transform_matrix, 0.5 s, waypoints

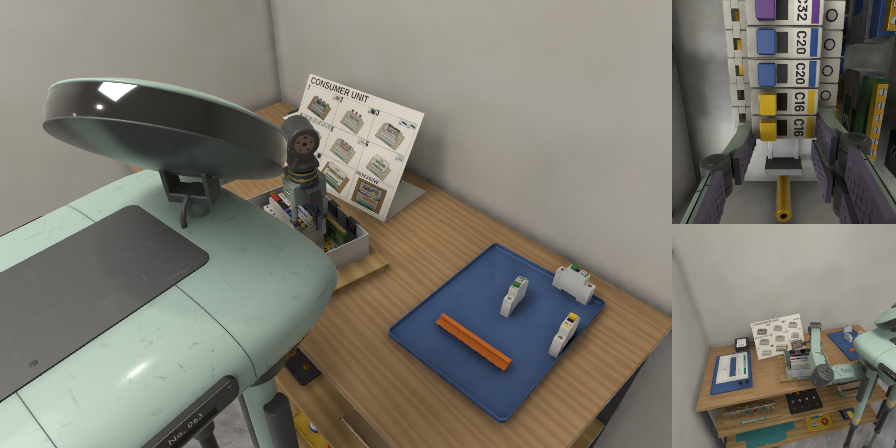R 527 199 99, 1 1 -100, 96 -29 1, 44. Base. Camera -88 -453 829, 57 53 -63, 65 -76 -4
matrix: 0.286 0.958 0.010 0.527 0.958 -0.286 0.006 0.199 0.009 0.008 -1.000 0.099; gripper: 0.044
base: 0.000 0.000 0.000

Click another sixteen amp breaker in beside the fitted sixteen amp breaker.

matrix: 0.285 0.958 0.003 0.527 0.958 -0.285 -0.001 0.199 -0.001 0.003 -1.000 0.099; gripper: 0.055
